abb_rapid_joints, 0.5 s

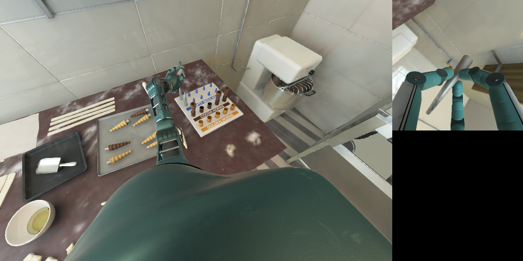R joints 10 44 63 -43 -72 27, 738 -278 992, 69 -72 3, 24 27 93, 13, tips 0 -16 152, 10 6 151, -14 8 152. Torso joints 594. Base. Camera 89 -32 1472, 44 -24 -86, -48 -88 0
MoveAbsJ [10.1,44.4,62.7,-43.0,-72.5,26.8], vmax, fine, tool0;
g_MoveTo 13.1;
Set_thumb [0.0,-16.3,152.0];
Set_index [10.3,6.0,150.5];
Set_middle [-14.1,8.1,152.2];
Set_torso [593.7];
Set_base [0.0,0.0,0.0];

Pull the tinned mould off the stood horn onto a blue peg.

MoveAbsJ [11.7,43.7,65.3,-44.2,-75.4,7.5], vmax, fine, tool0;
g_MoveTo 0.0;
Set_thumb [0.0,-13.7,151.0];
Set_index [10.0,5.9,150.2];
Set_middle [-10.8,6.0,150.8];
Set_base [-0.1,0.0,0.0];
